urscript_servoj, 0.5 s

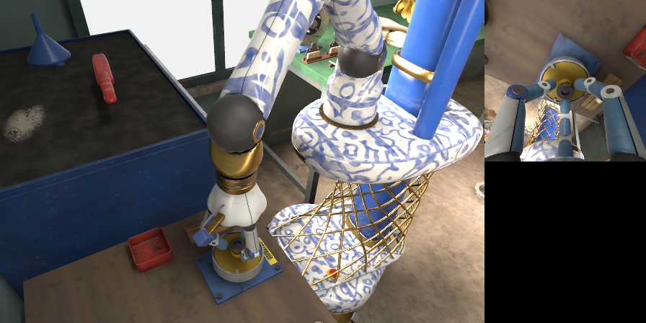R joints -29 40 8 83 -6 58 121, 503 296 871, -1 -1 -100, 13 -99 1, 34, tips 0 -25 147, 22 13 147, -22 12 146. Torso joints 471. Camera 634 645 1366, -29 -71 -64, -93 37 0
servoj([-0.4975, 0.6979, 0.1415, 1.4479, -0.1107, 1.0129, 2.1077])
rq_move(194)
set_thumb([0.000, -0.025, 0.147])
set_index([0.022, 0.013, 0.147])
set_middle([-0.022, 0.012, 0.146])
set_torso([0.471])

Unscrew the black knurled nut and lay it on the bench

servoj([-0.6480, 0.6996, -0.0905, 1.4389, 0.0676, 1.0214, 2.9293])
rq_move(208)
set_thumb([0.000, -0.020, 0.147])
set_index([0.018, 0.011, 0.147])
set_middle([-0.018, 0.010, 0.146])
